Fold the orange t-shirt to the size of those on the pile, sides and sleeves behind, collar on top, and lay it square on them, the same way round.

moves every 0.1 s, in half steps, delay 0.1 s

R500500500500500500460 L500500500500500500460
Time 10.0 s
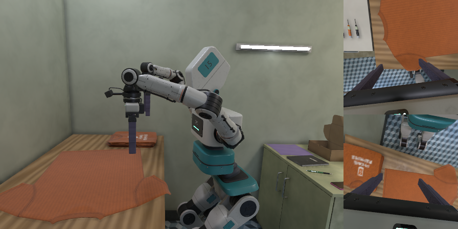C511 R464562571500600500519500402128e508509630 L462573452500600500481500598128e533529445

R500502500500504500460 L502502501500496500460
R499506502500508500460e496504505 L503504503500492500460
R497510503500516500500e489510511 L505508504500484500500
R495514507500524500500e489510511 L507512505500476500460
R495518507500530500460 L509516506500470500472
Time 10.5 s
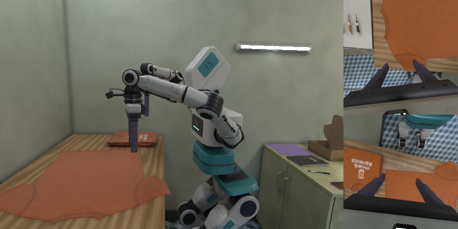C511 R463564572500600500509500400099e506510631 L463574453500600500472500596078e534529445

R493522506500534500471e491508512 L510516506500466500500
R495522507500536500500e490510513 L510516508500464500500
R494522509500536500500 L510518508500464500500
R493522508500536500500e496508509 L512518509500464500500
R493520506500536500500e489512513 L512518509502464501500
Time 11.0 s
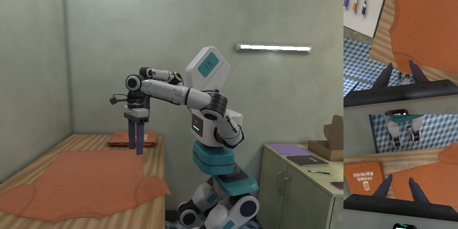C511 R462569574500600500480500402059e505512634 L466578455500600499445501584060e537529442

R495522507500536500500 L510518508502464501500
R495522507500536500500 L510518508500464500500
R493522508500536500500e491512512 L512518509500464500500
R493522508500536500500e490514513 L512516509501464498500
R494522509500536500500 L510518508503464499500
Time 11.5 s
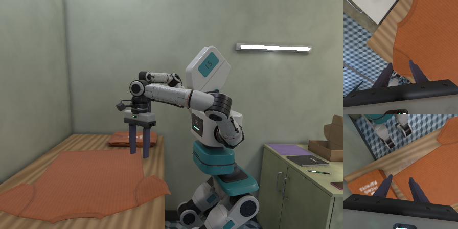C511 R460576576500600500444500417059e503515637 L469584457500600500418500557060e541529440

R495522507500536500500 L510518506500464500500
R495522507500536500500e491512512 L512516507500464500500e508508490
R493522508500536500500e490514513 L510516508500464500500e506510490
R493522508500536500500e496508509 L510520508500464500500
R495522507500536500500e494512510 L512518509500464500500
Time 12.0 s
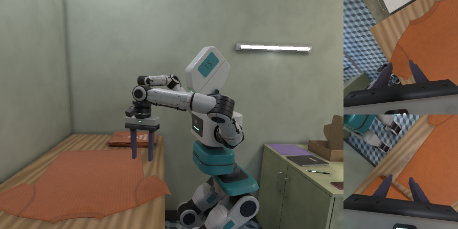C511 R458582578500600500421500438059e501517639 L471588459500600500404500529060e543531438

R495522507500536500500e491514512 L512516509500464500500e505514487
R493522508500536500500e494508509 L510518508500464500500
R493522506500536500500 L510520506502462501500
R494522509500536500500e494512510 L512518509502462501500
R494522509499536502500e491516512 L512518509500464500500e503510493
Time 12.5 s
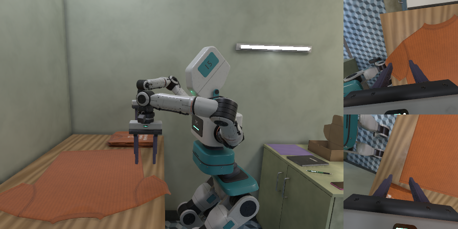C511 R457588580501600500404501472059e499520641 L475594461500600500401500490060e545533436

R495522507500536500500 L509516510500464500500e500518489
R493522506500536500500 L510518508500464500500
R493520506500536500500e493512508 L510518506500464500500
R494520509500536500500e489518513 L512518509500464500500
R494522509500536500500 L512518509501464498500e504512491
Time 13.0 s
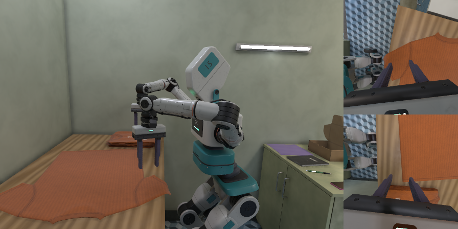C511 R455594582500600500400500507059e498523643 L478599464500600500410500456060e546535434

R493522506500536500500e495510507 L510518508501464498500e501520487
R493522506500536500500e489518511 L510518506502464501500e506512491
R494524509500536500500 L512518509500464500500
R494522509500536500500 L512518509500464500500
R493522506500536500500e496510505 L510518508500464500500
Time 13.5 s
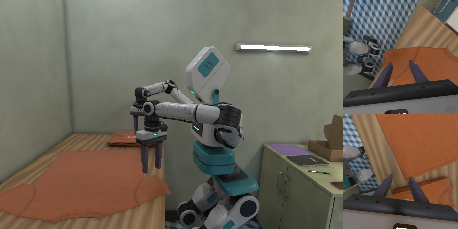C511 R454600584501600500407501538059e495526646 L480603466500600500428500431060e547538432

R495522507500536500500e492518510 L510518508500464500500e502518490
R494522509500536500500e494514509 L510516508500464500500
R493522508499536502500e495510507 L510518506500464500500
R493522506500536500500e490518509 L512518509500464500500
R495522507500536500500e491518507 L512518509500464500500
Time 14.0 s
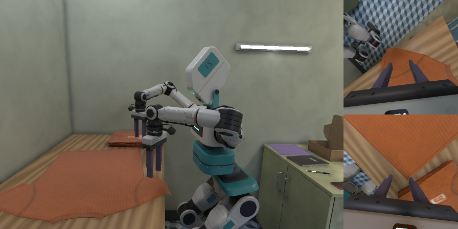C511 R452607586500600500429500570059e494530647 L484609468500600500459500409060e548540430

R493522508500536500500 L510518508500464500500e502520490
R494522509500536500500 L510516506500464500500
R495522507500536500500e493518508 L510518506500464500500
R494522509500536500500e490520509 L512518509500464500500
R494520509500534500500e494510504 L510518508500466500500
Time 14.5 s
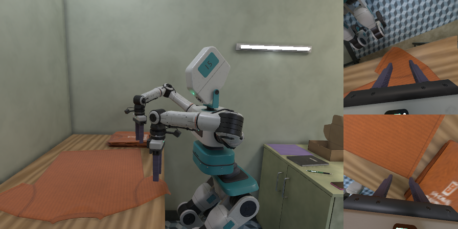C511 R450613588501600500457500590059e492534649 L487614470500600500493500400060e549543429

R495518507502530501500 L508516507502468501500
R496516505500524500500 L509512506502474501500
R497510503500518500500e498510506 L507508505500482500500
R499506502500510500500e496512505 L503504503500490500500
R500502500500504500500
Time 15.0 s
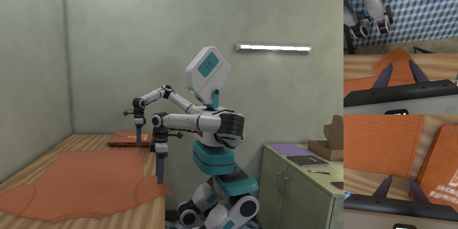C511 R449617589501600500480500598059e491536650 L489617472500600500518500402060e549543428

hold
hold
R498502499 L500502500
R498508499 L500508500
R499516502 L500516500e495514496
R499524502 L500524500e492524493
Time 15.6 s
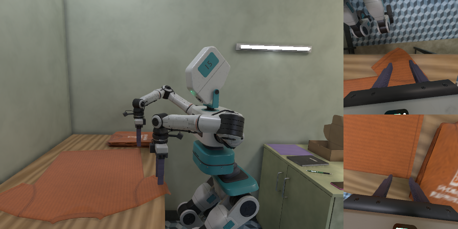C511 R449618589500600500480500598059e490537650 L489618472500600500518500402060e549544428

R500530500499500502500 L498530499e491520496
R499532502 L498530499
R499530502e492520503 L500530500
R499526502500502500500e491522505 L500526500500498500500
R499520502e493520506 L500520500
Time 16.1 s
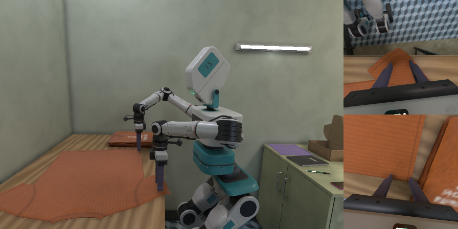C511 R449626590500600500480500598059e489540651 L488626472500600500518500402060e548548427

R500510500e496512505 L500510500
hold
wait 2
R500502500
R500504500 L500504500
R500508500 L500506500
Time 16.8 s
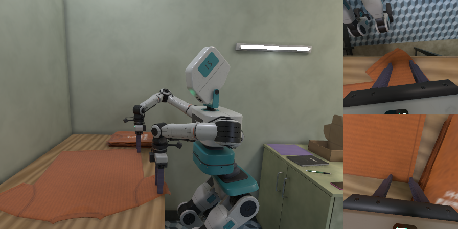C511 R449628590500600500481500598059e488543652 L488628472500600500519500402060e547549427

R500508500 L500506500
R500508500 L500506500
R500510500 L500506500
R500510500
hold
hold
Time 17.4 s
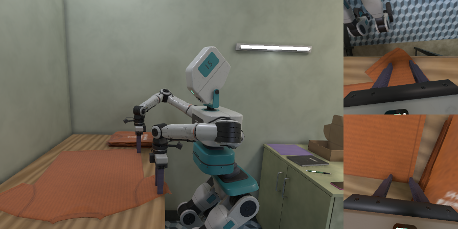C511 R449629590499600500481500598060e488543652 L488629472500600500519500402060e547549427

hold
R501508498500500500490 L499506502501500498490
R501508492500500500490 L499506508501500498490
R502508490499500497490 L498506510501500498490
hold
L499506502500500500490
L500506500500500500494
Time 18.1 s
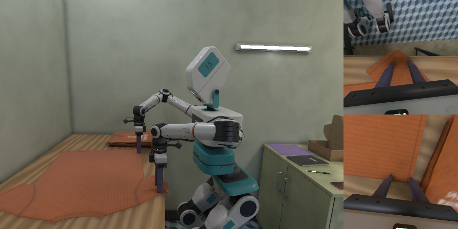C511 R449629589499600500481500598060e487543651 L488629473500600500519500402050e546549427

hold
R501508498500500500494
hold
hold
hold
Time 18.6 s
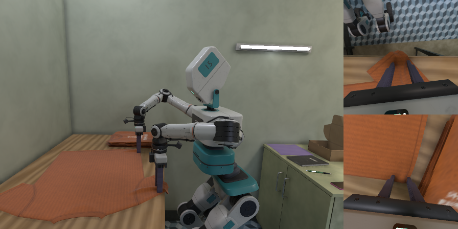C511 R449629588499600500481499598044e487543650 L488629473500600500519500402044e546549427

R503508499499500497490 L502506501501500498490
R502508494499500497490 L500506506501500498490
R504510491501500498494 L498506510498500499494
L499506508
hold
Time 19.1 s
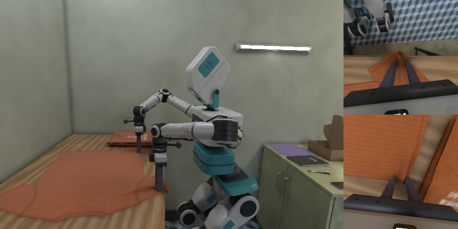C511 R449629587499600500481499598034e487543650 L488629475500600500519500402034e545548428

hold
R501508498498500499497 L500506500501500498497
hold
hold
hold
R502510501501500498490 L500506500500502500490
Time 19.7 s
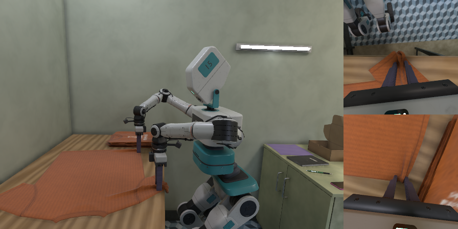C511 R449629587499600500481500598026e487543650 L488629475500600500519500402026e545548428

R501508496501500498490 L501506503500502500490
R501508496501500498491 L500506504501500498492
R501510496499500497492 L500506504501500498492
R503510499498500499492
R502510501500500500494 L500506500500500500495
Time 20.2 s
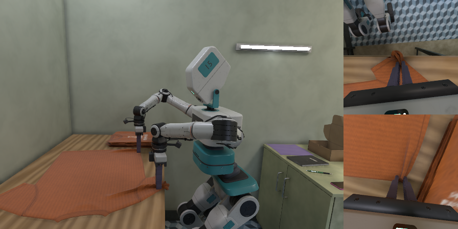C511 R449629586499600501481499598017e486543649 L488629476500600500519500402008e544548428

R502510501501500498500 L500504500
hold
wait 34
R502508501
R502506501 L500502500499500497500
R502504501500500496500 L503500499
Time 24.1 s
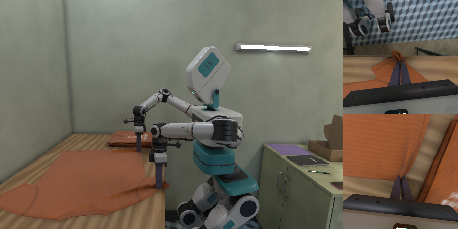C511 R449629586499600500481500598006e486543649 L488629476500600500519501402004e544548428

R504500501 L503496499
R506496502501500496500 L504492500501500498500
R507494503502500494500 L506492502500500496500
R507492503500500494500 L506492500
R507490503500500494500 L508490501499500497500
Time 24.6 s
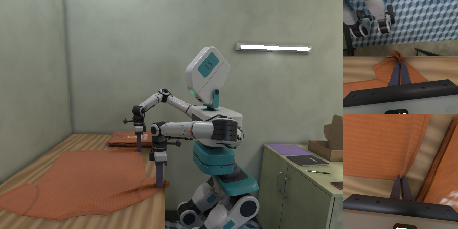C511 R450628586502600501481500598006e486543648 L489628476502600500519500402004e544548428

R510490502500500494500 L510490502501500496500
R514492501502500494500 L513492501501500496500
R521492502503500493500 L521494502500500494500
R529492503503500488500 L529494503501500492500
R535494505503500486500 L537492504501500492500
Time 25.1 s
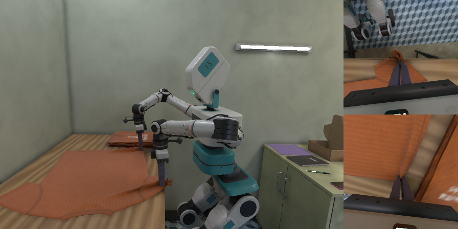C511 R453626587508600501481500598006e486542648 L491625476505600501519500402004e545547428

R541494505503500486500 L542492503501500492500
R545494505503500488500 L544494502501500492500
R545494505503500488500 L546496503501500492500
R543496504503500486500 L543496504501500492500
R539496505503500488500 L541496505501500492500e514498497
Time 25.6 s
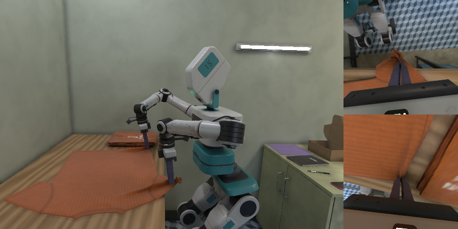C511 R465624588520598504481500598006e487542650 L503623477512599502518500402004e550549426

R539496505503500488500 L539496505502500490500
R539496505503500488500 L540496503501500492500
R539498505503500488500e504496501 L540498503501500492500
R536498506503500488500 L537498504501500492500
R533498504502500490500 L533498504501500492500
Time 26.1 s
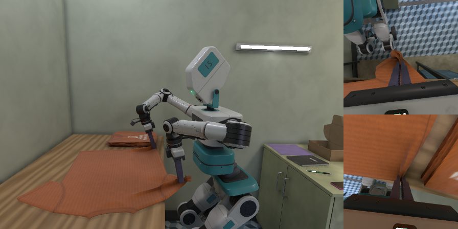C511 R475623589530595506481500598006e488542651 L513622478519598503519500402004e555550424

R526500504501500492500 L526500504
R518500503502500494500 L519500501500500496500
R514500501501500496500 L513500501
L506500500
hold
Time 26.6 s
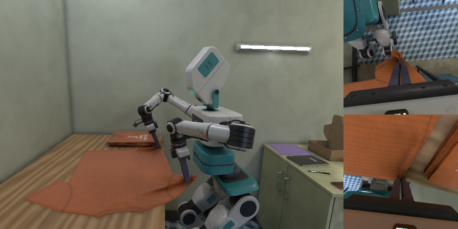C511 R483623590537593507481500598006e488542651 L521622479524597504519499402004e557551423

hold
hold
hold
R500496500 L500494500
R497494501 L498488499
R497490501501500498500 L494482500501500498500
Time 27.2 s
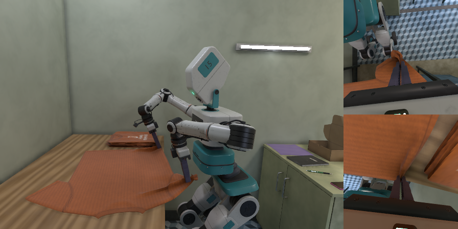C511 R483622590537593507481500598006e488542651 L521621479524597504519499402004e557551423

R496488500 L490476498
R494486500 L488472497
R494484500 L487470499e495480507
R492482499501500498500 L484466498
R488482497 L480462496501500498500
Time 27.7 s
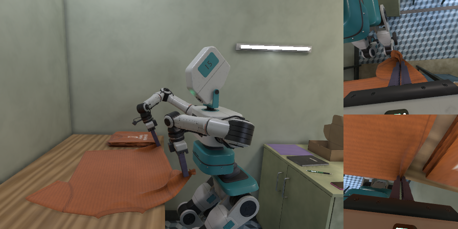C511 R481618590538592507481500598006e488541651 L518614479525597504519500402004e556548424

R486482497501500498500 L475462497
R486480499501500496500 L472462495
R483480500 L470462495
R481484499501500498500 L466464493501498498500
R477484498501500498500 L464466494
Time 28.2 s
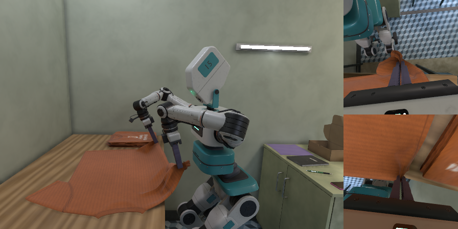C511 R477613589541591508481500598006e487540648 L510603478526597505519500402004e552543427

R475484497501500496500 L460470493
R475486497 L458474492498502499500e472478521
R475490497501500498500 L458478492e472478523
R475492497501500498500 L457482494500500500500
R477494498501500496500 L458488492501498498500
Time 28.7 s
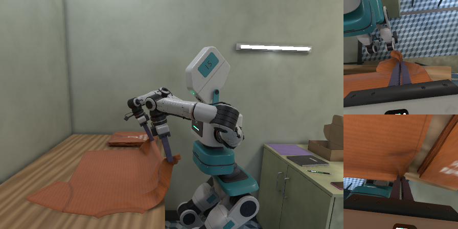C511 R470609588543590508481500598006e485540644 L499596476527596505519500402004e545538432

R477496498 L458492492
R477498498501500498500 L457494494
R477498498501500498500 L455494493
R478498496501500498500 L456496491500502500500
R478500496501500498500 L456500491499500497500
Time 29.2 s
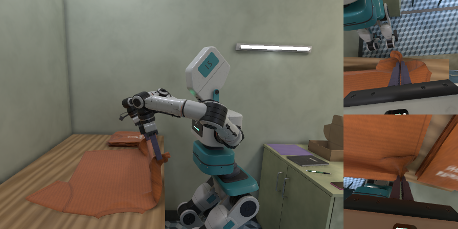C511 R464608587545589509481500598006e482542639 L487593474528596506519500402004e536537438

R479502498501500498500 L455502493
R477504498501500498500 L456510491500500500500
R477508498501500498500 L458518492
R480512496501500496500 L458526492500500500500
R479516498 L458530492e467508524
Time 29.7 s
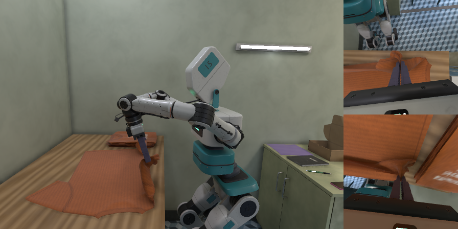C511 R459609587547588509481500598006e480544633 L476595472530595506519501402004e527538444

R479518498501500498500 L458534492498500499500
R482516497501500498500 L460534493
R484516498501500498500 L462536492500500500500
R484518498501500498500 L466536493
R486518497501500498500 L468536494500500500500
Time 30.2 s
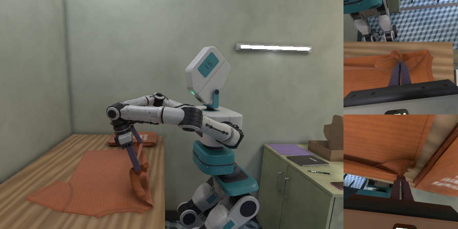C511 R453614586550586509481500598006e477548628 L464606470531595507519500402004e517543450

R488518497501500498500 L470536495
R489516500501500498500 L476536495
R489514500 L480532496498500499500
R492512499 L482526497
R494512500501500498500 L486524497
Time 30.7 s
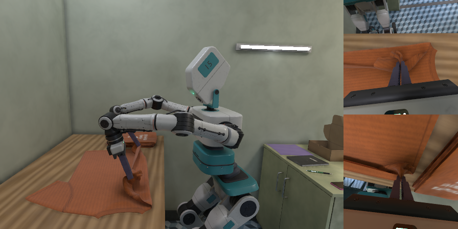C511 R450618585552585510481500598006e475552624 L457615469532594506519500402004e511549455

R496510500 L491518496
R498506499 L493514497
hold
L497502501
hold
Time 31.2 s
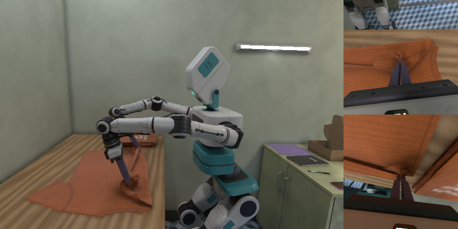C511 R449620585552585510481500598006e474554622 L455619468532595506519500402004e508552457

L500500500
hold
R502502501 L501500498501500498500
R504502501501500498500 L503502499501500496500
R507502505501500496500e501496498 L506504500500500494500
R511504504502500494500 L508504501501500492500
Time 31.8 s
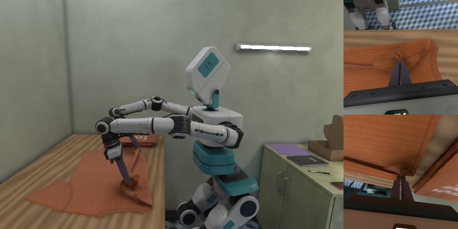C511 R449620585553584510482500598006e474554622 L455619468533594507519500402004e508553458

R514502503500500494500 L509504499501500492500
R515504506500498494500 L509506499501502492500
R515504506 L511506500502502490500
R513504505501500496500 L511504500502500490500
R511502504502500494500 L506504500501500492500
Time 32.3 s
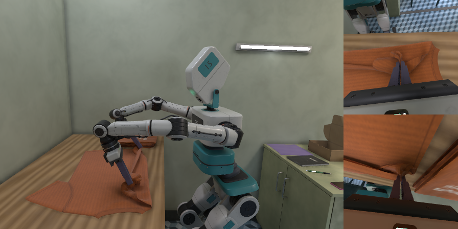C511 R453621586557582511481500598006e474554624 L458620469541591508518500402004e505556460

R509502504 L506504500500500494500
R506502502501500498500
hold
hold
hold
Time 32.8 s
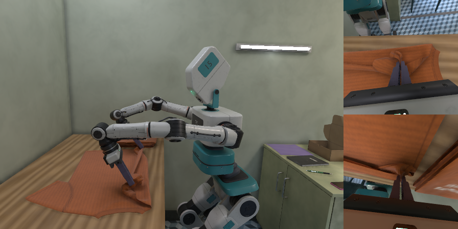C511 R455622587559580512481500598006e474555624 L459621469545589509519500402004e504558462

R496500500 L498500499
R490498498 L494498498499500502500
R484496498499500502500 L493496497499500504500
R482496497 L492494499498500506500
R480496496499500502500 L492494499
R480496496 L490496498499500504500
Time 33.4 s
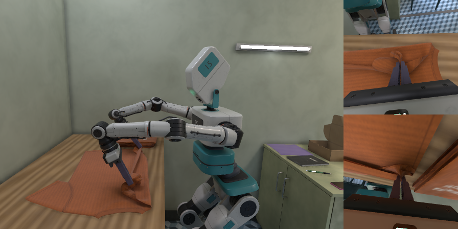C511 R452621587558581511481500598006e474556621 L458620468543590508519500402004e504557462

R482496497501500503500 L492498499500500504500
R488498497 L494498498
R494500500 L496498499499500502500
hold
R500500500
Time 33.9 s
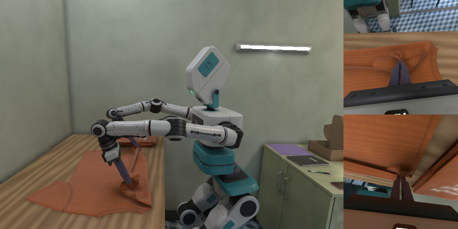C511 R448620586557581511481500598006e473557617 L456619468540591508519500402004e504556462

hold
hold
hold
R500500500499500502539 L501500498500500500540
L501500498500500500540
R499500502500500500500 L500500500500500500540
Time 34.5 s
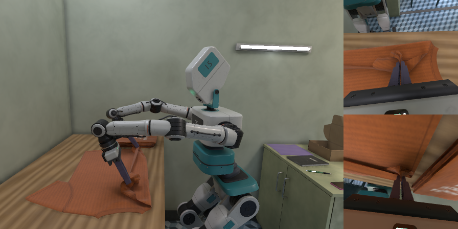C511 R448620586557582511481500598006e473557617 L456619468540591508518500402004e504556462

L500500500500500500540
R500500500 L500500500500500500529
hold
hold
hold
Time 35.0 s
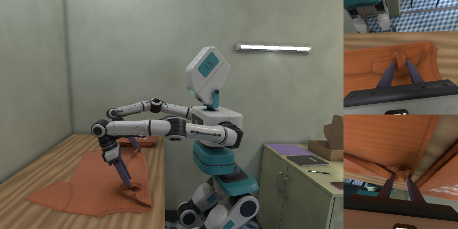C511 R448620586557582511481500598045e473557618 L456619468540591508519500402045e504556462

hold
R498500499499500502500 L500500500499500502500
R496498499498500506500 L496498500499500504500
R491492496498500510500 L492494499500500506500
R484488496497500512500 L488488497499498508500
R480484496497500512500 L484484496498498510500
R480480496497500514500 L482482497498500510500
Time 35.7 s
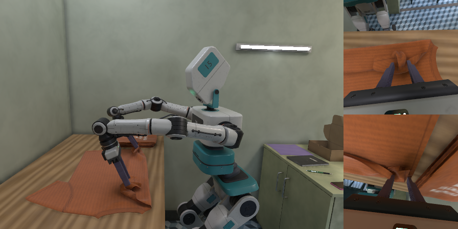C511 R446619585551585510481500598045e474554619 L454618468536593507519500402045e505554461

R476476495497500518500 L480478496497500512500
R472472495496500522500 L478474496496500516500
R468466494493500528500 L476466495496500520500
R464456492494500532500 L472458493496500522500
R458446492493500534500 L468450494495500524500
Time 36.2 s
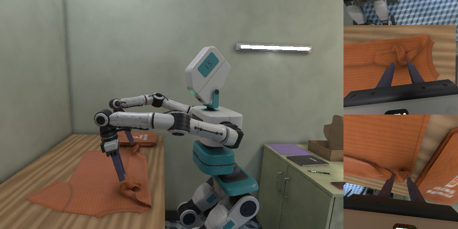C511 R439612584534594506481500598045e477547623 L448611466523597505519500402045e508549459

R456444491494500532500 L466448493495500524500
R464454492495500524500 L472456493496500520500
R474466494498500516500 L480470496497500512500
R486484499498500510500e508482501 L490486498498500506500
Re506490502 L496494500
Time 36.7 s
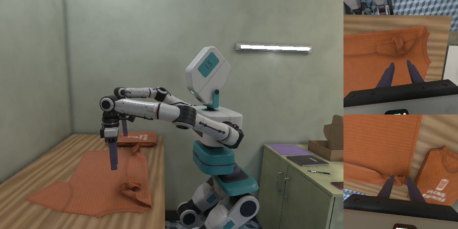C511 R429600582511599502481500598045e481538627 L441600465505600501519500402045e512542458

R502500501
hold
R500500500500500500505 L502502501500502500510
R502502501500496500500 L504504501500506500500
R506504500501488503500 L506504500499512502500e510490491
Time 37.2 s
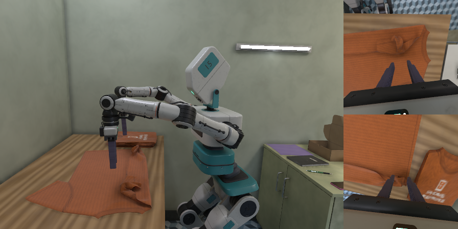C511 R428598582508600501481500598045e482537627 L441598465503600500519500402045e512542458

R508506501502480505500 L510506502497518503500
R512506503502474505500 L516508504496524505500
R514510503502470505500 L516510504496530505500
R514510503502470507500 L518510503496532505500
R514510503502468507500 L517510505494532504500
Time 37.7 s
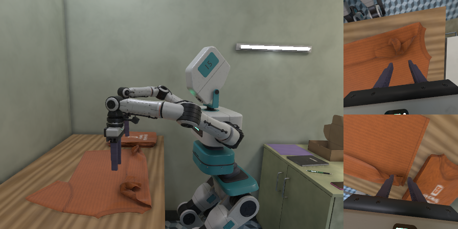C511 R431600582503600504462497592050e483536631 L444601466500600497499497400055e517540453

R516510504502468505500 L518510503494532504500
R516510504504468506500 L518510503496532505500
R514510503502468507500 L518510503496532505500
R514510501502468507500 L517510505494532504500
R514512503502468507500 L517512505494534504500
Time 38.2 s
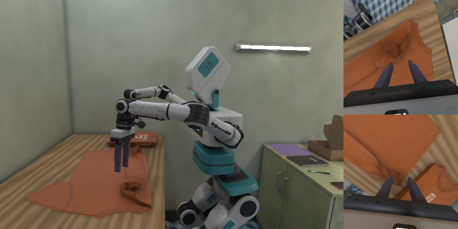C511 R435603583495600506436492576050e485536638 L449603466493600492469491405055e524539446

R514510503502468507500 L518512503494532504500
R516510504504468506500 L518510503496532505500
R516510504504468506500e510496519 L517510505497532503500
R514510503502468507500e513498522 L517510505495532502500
R514510503502468507500 L517510505494532504500e524502484
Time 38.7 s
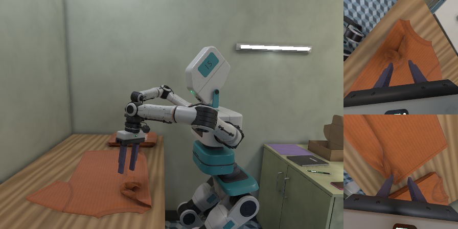C511 R439606584486599506416485553050e488536644 L453606468486599490442484420055e530540440

R516510504502468505500 L518512503496532505500e526502482
R516510502502468505500 L518512503496532505500e525506480
R514512503502468507500 L518512503494532504500
R514510503502468507500 L517510505494532504500
R516510504504468506500 L517510505494532504500
